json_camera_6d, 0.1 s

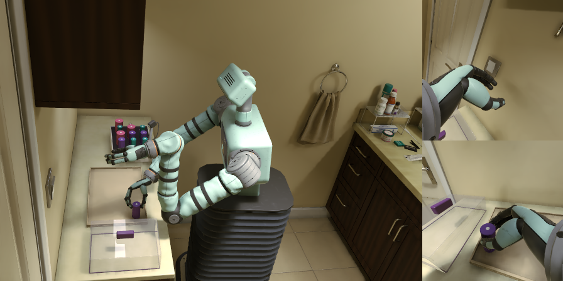R -292 254 1575, 0 97 -24, -98 -5 -19, 27, tips 13 19 104, 18 58 105, 3 58 105. L -330 47 1341, -96 5 29, 24 -40 88, 31, tips 13 -17 104, 18 -61 105, 4 -61 105. Base. Camera 2013, 14 -83 -53
{"right": {"position": [-0.292, 0.254, 1.575], "rotation": [0.193, -0.234, -0.953, -0.981, -0.047, -0.187], "gripper": 0.027, "thumb": [0.013, 0.019, 0.104], "index": [0.018, 0.058, 0.105], "middle": [0.003, 0.058, 0.105]}, "left": {"position": [-0.330, 0.047, 1.341], "rotation": [-0.163, -0.915, -0.370, 0.243, -0.401, 0.883], "gripper": 0.031, "thumb": [0.013, -0.017, 0.104], "index": [0.018, -0.061, 0.105], "middle": [0.004, -0.061, 0.105]}, "base": [0.000, 0.000, 0.000]}

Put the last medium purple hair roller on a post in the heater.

{"right": {"position": [-0.287, 0.224, 1.556], "rotation": [0.186, -0.234, -0.954, -0.983, -0.051, -0.179], "gripper": 0.012, "thumb": [0.014, 0.029, 0.102], "index": [0.018, 0.050, 0.103], "middle": [0.003, 0.053, 0.104]}, "left": {"position": [-0.330, 0.046, 1.341], "rotation": [-0.163, -0.915, -0.369, 0.243, -0.400, 0.884], "gripper": 0.031, "thumb": [0.013, -0.017, 0.104], "index": [0.018, -0.061, 0.105], "middle": [0.004, -0.061, 0.105]}, "base": [0.000, 0.000, 0.000]}
